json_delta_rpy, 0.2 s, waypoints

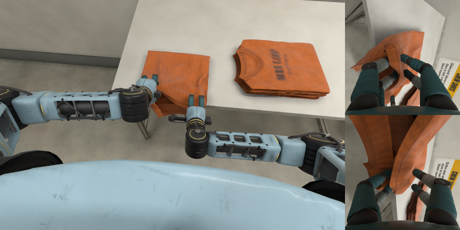R 415 -50 835, 85 0 -53, 53 0 85, 40, tips 18 -28 131, 19 28 131, -19 28 130, -19 -28 131. L 440 118 900, 73 1 -68, 68 -1 73, 1, tips 19 2 130, 19 -16 130, -19 -10 129, -19 8 129. Base. Head 6 66. Camera 112 6 1392, 40 4 -91, 10 -99 0

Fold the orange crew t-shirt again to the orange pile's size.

{"right": {"position": {"x": 8.5, "y": 0.1, "z": 8.4}, "rotation": {"roll": 0.2, "pitch": 3.1, "yaw": 0.0}, "grip": 0.36, "thumb": {"thumb_x": 0.0, "thumb_y": -0.1, "thumb_z": 0.0}, "index": {"index_x": 0.0, "index_y": 0.3, "index_z": 0.1}, "middle": {"middle_x": 0.0, "middle_y": 0.3, "middle_z": 0.1}, "ring": {"ring_x": 0.0, "ring_y": 0.1, "ring_z": 0.1}}, "left": {"position": {"x": -0.2, "y": -0.1, "z": 0.3}, "grip": 0.00, "thumb": {"thumb_x": 0.0, "thumb_y": -19.4, "thumb_z": -12.3}, "index": {"index_x": 0.0, "index_y": 29.7, "index_z": -16.4}, "middle": {"middle_x": 0.0, "middle_y": 24.5, "middle_z": -13.9}, "ring": {"ring_x": 0.0, "ring_y": -24.5, "ring_z": -14.9}}, "base": {"forward": -0.1, "left": 0.1, "turn_left": 0.0}, "head": {"pan": 0.0, "tilt": -0.1}}
